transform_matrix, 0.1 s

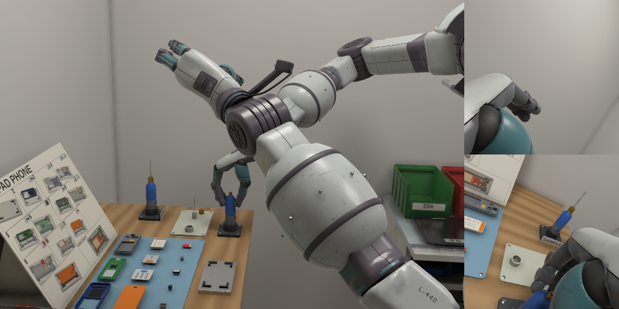R 633 -280 99, 0 2 -100, 96 -28 -1, 21, tips 22 37 153, 34 78 155, 9 79 154. L 633 106 516, 16 -99 0, -89 -14 -43, 119, tips 21 14 152, 30 -130 154, 6 -130 154. Base. Camera 423 1155 630, 14 -95 -27, -99 -15 2
right matrix: 0.280 0.960 -0.004 0.633 0.960 -0.280 0.018 -0.280 0.016 -0.009 -1.000 0.099; gripper: 0.021; thumb: 0.022 0.037 0.153; index: 0.034 0.078 0.155; middle: 0.009 0.079 0.154
left matrix: -0.421 -0.893 0.158 0.633 -0.065 -0.144 -0.987 0.106 0.905 -0.426 0.002 0.516; gripper: 0.119; thumb: 0.021 0.014 0.152; index: 0.030 -0.130 0.154; middle: 0.006 -0.130 0.154
base: 0.000 0.000 0.000

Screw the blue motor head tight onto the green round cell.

right matrix: 0.666 0.746 0.000 0.633 0.746 -0.666 -0.001 -0.278 -0.001 0.001 -1.000 0.100; gripper: 0.006; thumb: 0.025 0.054 0.148; index: 0.032 0.067 0.152; middle: 0.008 0.071 0.151
left matrix: -0.421 -0.893 0.158 0.633 -0.065 -0.144 -0.987 0.106 0.905 -0.426 0.003 0.516
